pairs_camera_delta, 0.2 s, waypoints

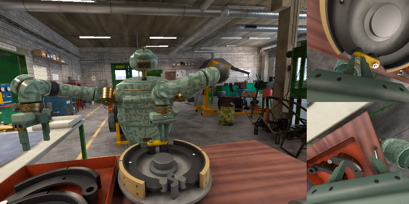R -442 153 534, 3 99 14, 9 -14 99, 74. L 46 164 639, 4 99 13, -94 8 -32, 17. Base. Camera 358, -4 -99 -14

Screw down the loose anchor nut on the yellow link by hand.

R: position x=+0 y=+0 z=+0 | L: position x=+0 y=-1 z=+0 rotation rx=+1.1 ry=+27.3 rz=+3.2 grip=-17 | base forward=+0 left=+0 turn_left=+0.0
